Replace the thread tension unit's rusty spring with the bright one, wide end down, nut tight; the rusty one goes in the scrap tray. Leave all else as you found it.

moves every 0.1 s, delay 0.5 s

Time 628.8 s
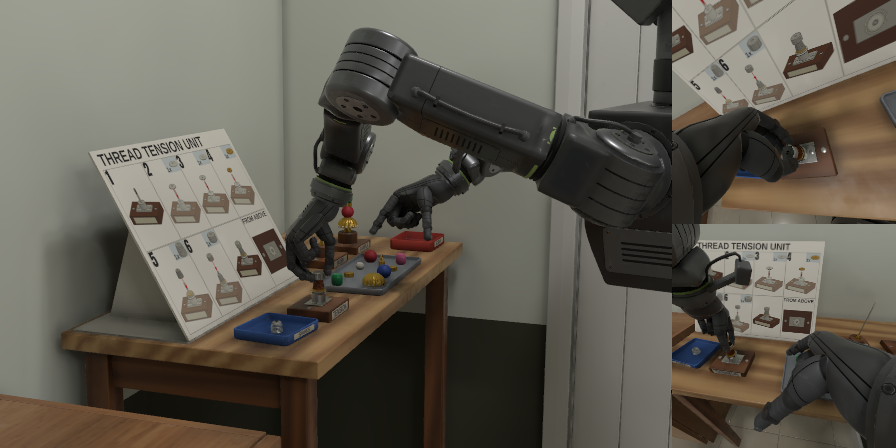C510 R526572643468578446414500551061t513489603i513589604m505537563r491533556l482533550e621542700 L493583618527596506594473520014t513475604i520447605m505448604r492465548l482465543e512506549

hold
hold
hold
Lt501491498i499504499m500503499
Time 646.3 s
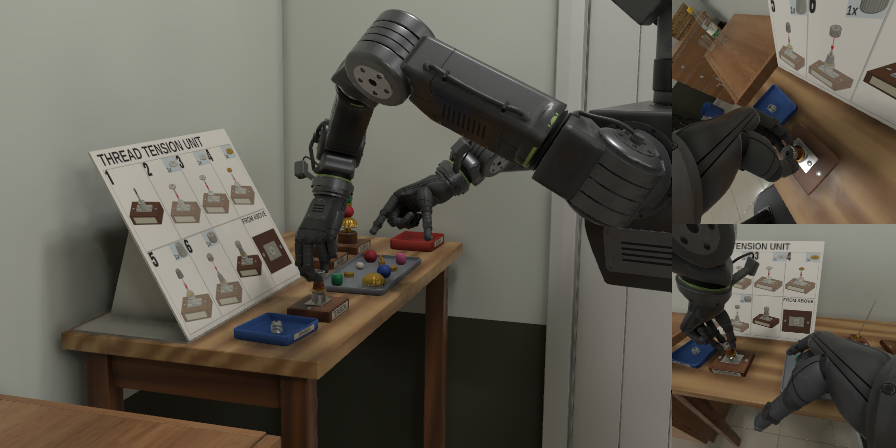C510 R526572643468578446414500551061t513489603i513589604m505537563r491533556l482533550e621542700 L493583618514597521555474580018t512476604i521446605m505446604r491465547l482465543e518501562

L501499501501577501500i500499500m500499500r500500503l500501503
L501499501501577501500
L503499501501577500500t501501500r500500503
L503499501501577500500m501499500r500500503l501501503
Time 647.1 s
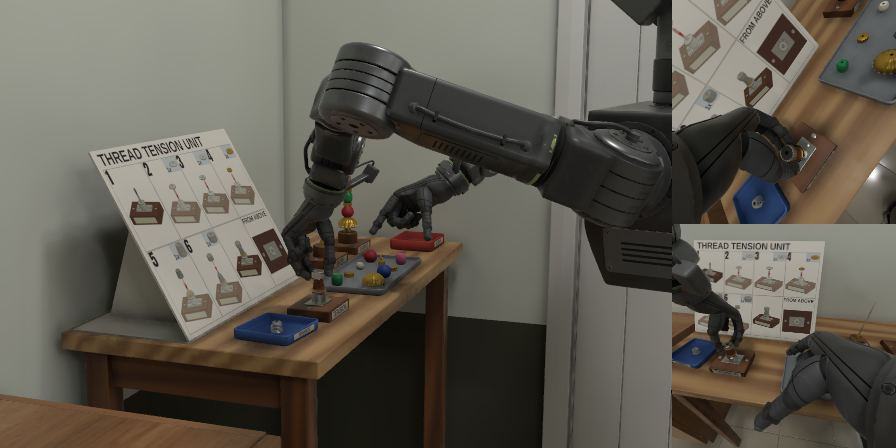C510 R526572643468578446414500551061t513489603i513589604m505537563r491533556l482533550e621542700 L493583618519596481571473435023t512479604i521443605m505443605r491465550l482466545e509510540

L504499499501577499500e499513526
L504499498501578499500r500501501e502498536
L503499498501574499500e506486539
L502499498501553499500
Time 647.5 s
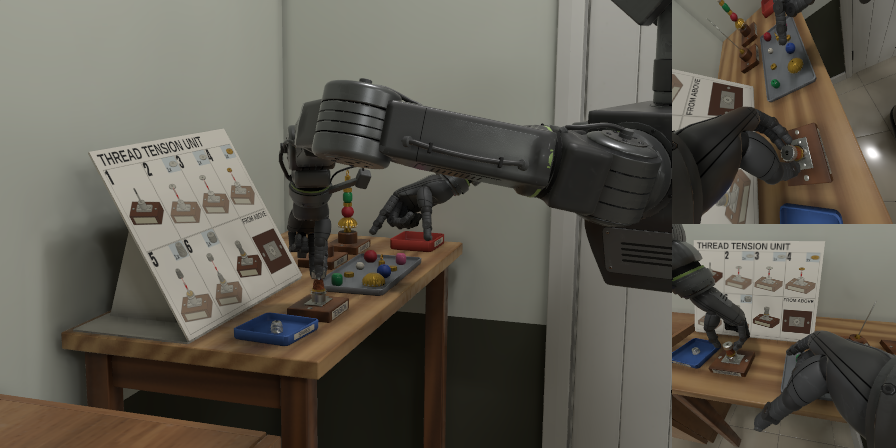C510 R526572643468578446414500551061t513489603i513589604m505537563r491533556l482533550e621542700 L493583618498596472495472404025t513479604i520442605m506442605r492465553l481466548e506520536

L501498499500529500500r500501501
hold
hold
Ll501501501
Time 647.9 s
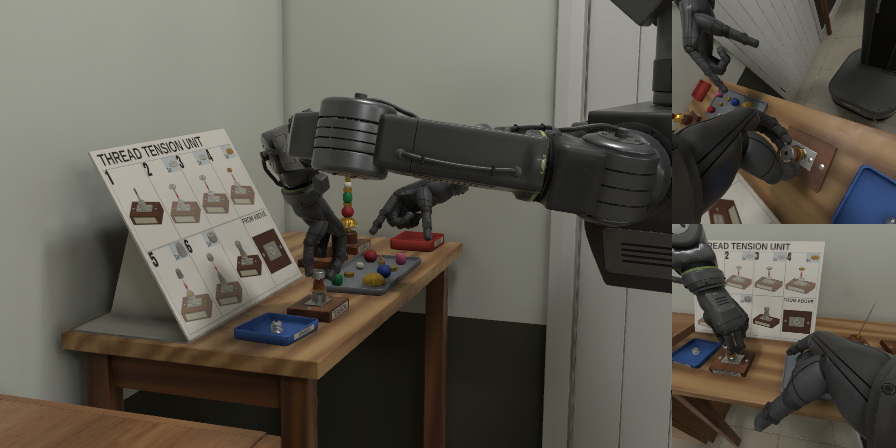C510 R526572643468578446414500551061t513489603i513589604m505537563r491533556l482533550e621542700 L493583618479596484422474443025t513479604i520442605m506442605r492465554l481466549e506524543

hold
Lt500496500i500504500m500504500e501497503
hold
L501500499
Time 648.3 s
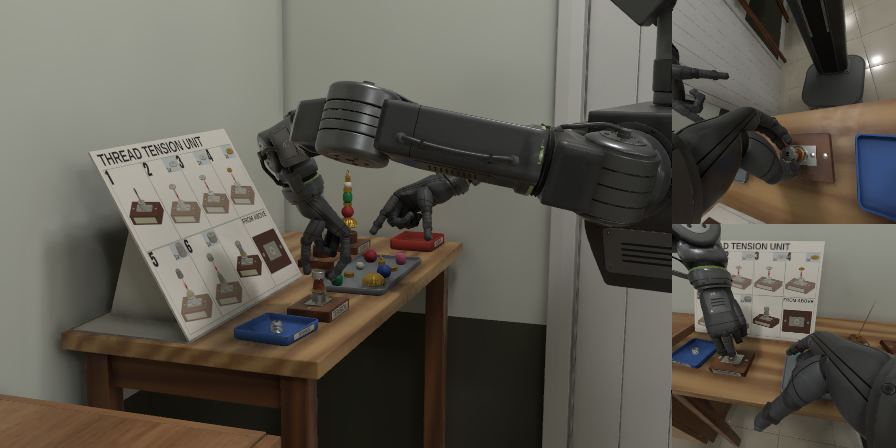C510 R526572643468578446414500551061t513489603i513589604m505537563r491533556l482533550e621543700 L493582618475597493407474474025t513479604i520442605m506442605r492466555l481466549e507521550

Lt500499500i500504500m500503500e501497504
L501500500500487500500t500497499i500501500m500501500
L500500501500463500500t501491498i500503499m499503499r500500498l500500498e501491488
L499500501500441500500t501486496i499504499m499505498
L499499501501429500500t502486496m499506498r500500497l501500498
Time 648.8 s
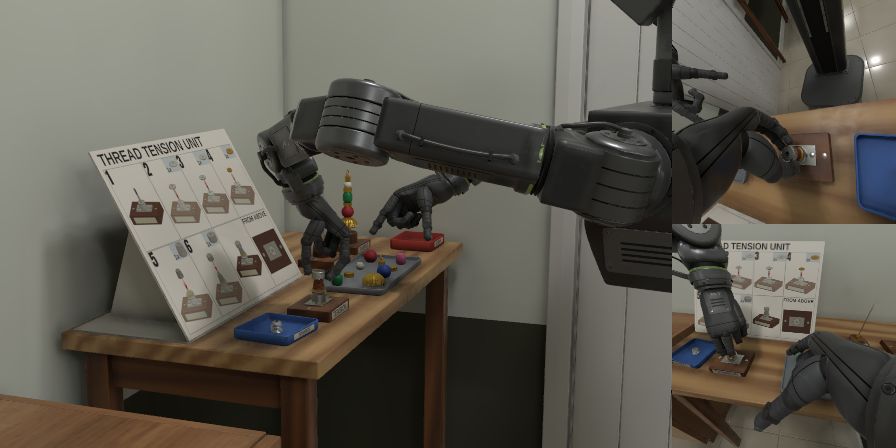C510 R526572643468578446414500551061t513489603i513589604m505537563r491533556l482533550e621542700 L493583618475597493407474474020t513477604i520444605m506445605r492467556l482467550e507520550

L499499501501425500500t502485495i499506498m500506497l501500498e502485474
L499499500501424500500t502484495i499508497m500507497r500500498e502488477
L498499500501423500500r500500498l500500498e502491482
L498499500501423500500r500500498l500500498e503491487
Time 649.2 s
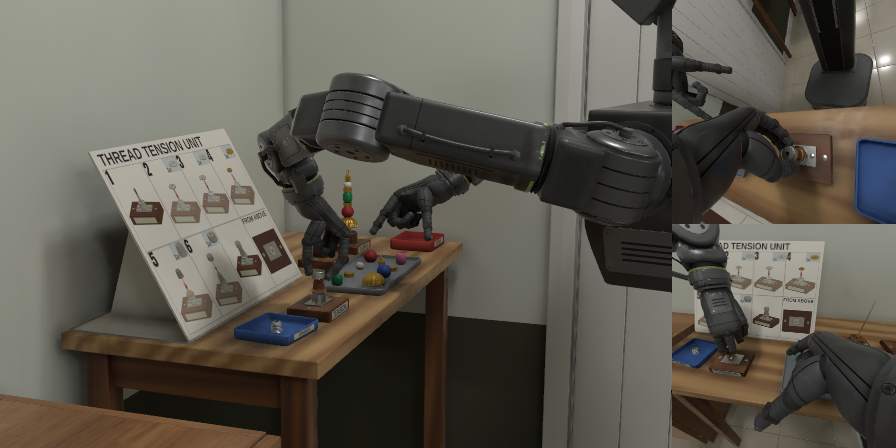C510 R526572643468578446414500551061t513489603i513589604m505537563r491533556l482533550e621542700 L493583618476596489412474461018t512477604i520447605m505446605r492467555l482467549e507518549

L498499499501423501500r500500498e502494495
L498499499501423501500e502494502
L498499498501423501500r500500498l500499498
L499499498501423501500e502495518
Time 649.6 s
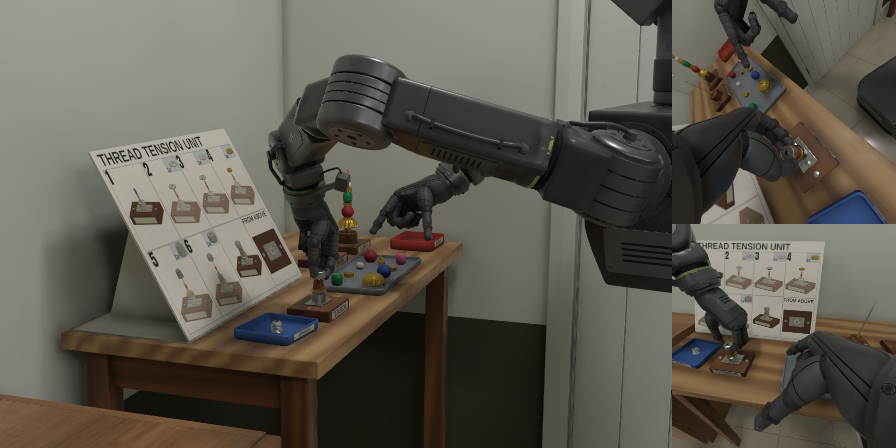C510 R526572643468578446414500551061t513489603i513589604m505537563r491533556l482533550e621542700 L493583618492596474469473409015t512474604i520446605m505447604r492467552l483467547e508513541

L499499497500422501500
L500499497500422501500e506492532
L500499496500422501500r500499499l500499499e509489537
L501499496499423501500e514484542
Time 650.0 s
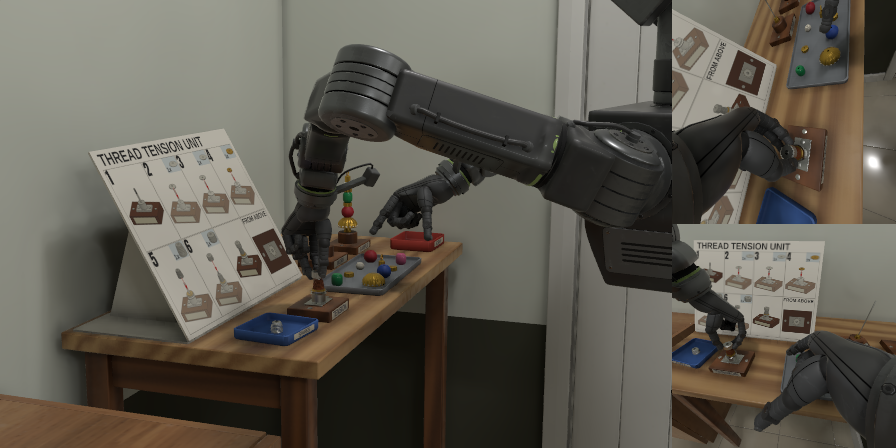C510 R526572643468578446414500551061t513489603i513589604m505537563r491533556l482533550e621542700 L493583618514596477551473418015t512474604i520446605m505447604r492467550l482467545e509511538

L501499496499423501500e518483545
L502499496499423501500e520484546
L502499497499436501500r500499499e517490537
L501499498499459500500
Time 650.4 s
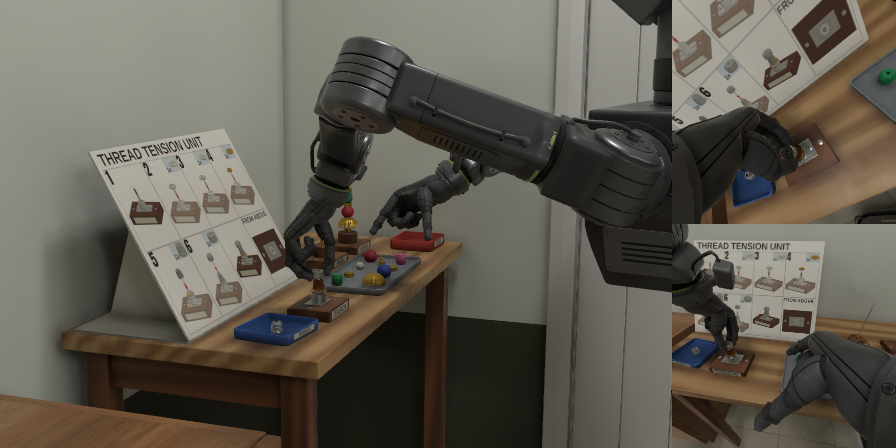C510 R526572643468578446414500551061t513489603i513589604m505537563r491533556l482533550e621542700 L493583618527596497595473488015t512474604i520447604m505447604r492467549l482466543e510508544

L501499498
hold
Lr499499500
hold
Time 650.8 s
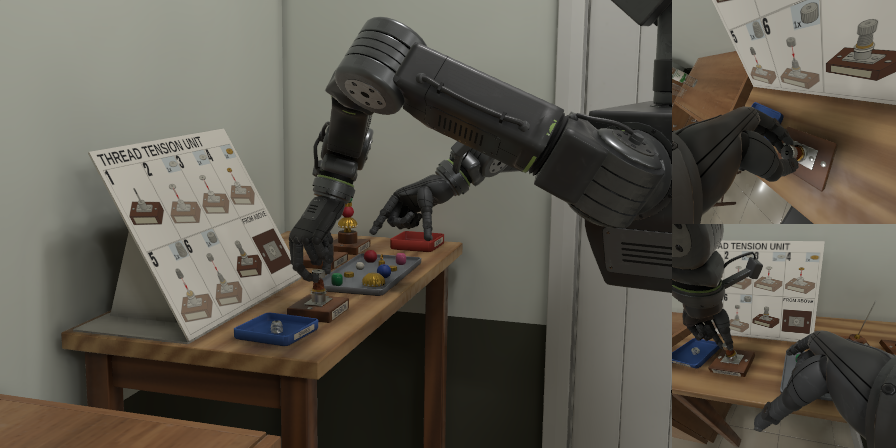C510 R526572643468578446414500551061t513489603i513589604m505537563r491533556l482533550e621542700 L493583618519596518570473566015t512475604i520447604m505448604r492466548l482465543e515503558

Lt502487496i499505499m500504499
Lt501496499i500502500m500502500r501500500
L500499498500504500500t500501500i500499500m500499500r501501500
L500499498501522500500t500501500i500499500
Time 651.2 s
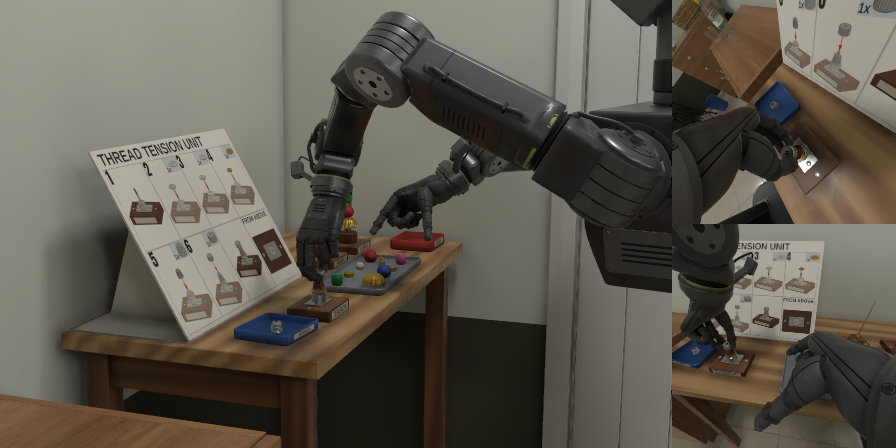C510 R526572643468578446414500551061t513489603i513589604m505537563r491533556l482533550e621542700 L493583618512597523543474587015t512475604i520447604m505447604r492465547l482465542e518501563

L499500499501543500500t500501500i500498500m500498500e498494486
L499499500501558500500t500501500i500498500m500498500
L499499501500565500500i500499500
L500499501500568500500e487509467
L501499502500569500500i500501500e481521461
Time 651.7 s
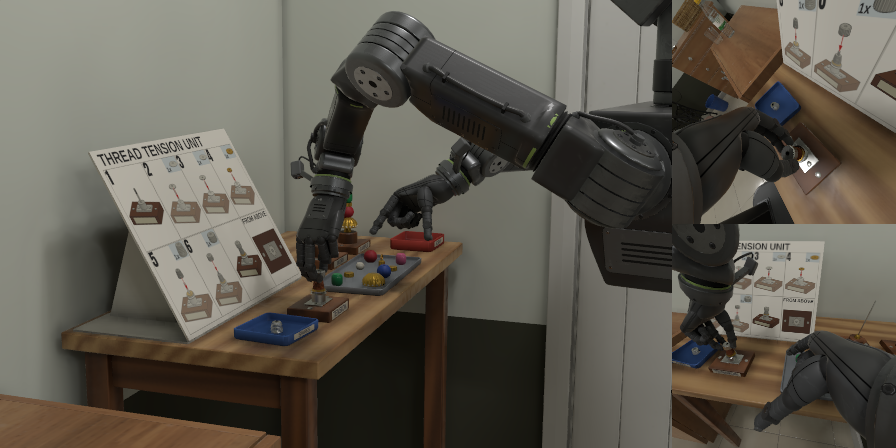C510 R526572643468578446414500551061t513489603i513589604m505537563r491533556l482533550e621542700 L493583618512597522545474586018t513477604i520446605m505447605r492465547l482465542e518501563

L501499502501569500500t500501500r500500501l500500501e479530457
L501499502501568500500i500499500m500499500l500501503
L501499501501568501500r500500502
L502499501502568502500
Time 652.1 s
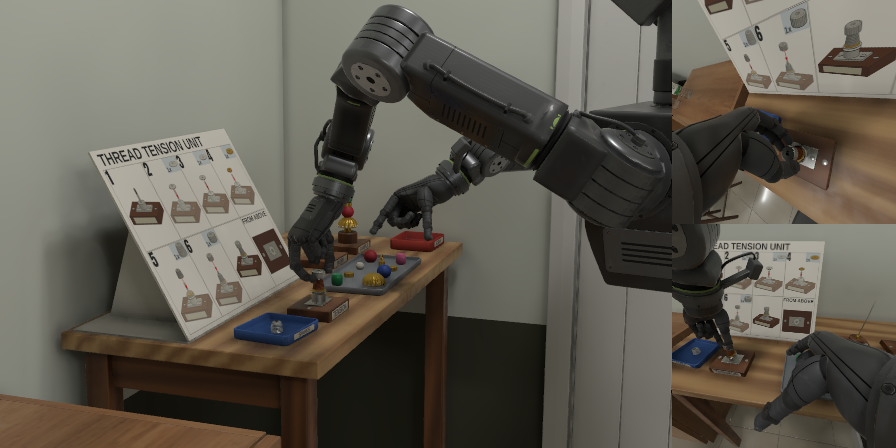C510 R526572643468578446414500551061t513489603i513589604m505537563r491533556l482533550e621542700 L492583618524596511587474542021t513478604i520444605m505445604r492466547l482465542e517500557

L503500500507568505500m500499500r499500502l500500501
L503500498513568508500i500499500r499501503l500500501
L502500497519568508500t500501500r500501504l500500501
L501499496521564506500l500500501
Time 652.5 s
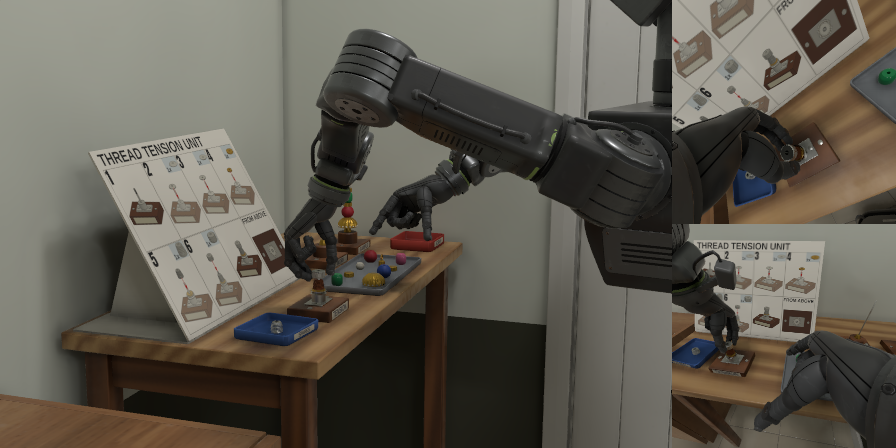C510 R526572643468578446414500551061t513489603i513589604m505537563r491533556l482533550e621543700 L493583618525596490591473469022t513478604i520444605m505444604r492466548l482466544e511507544

L500499497517546504500m500499500r500499503l500500501e497532477
L499499498511525502500r500500502l501501503
Lr500500502
Ll500500501
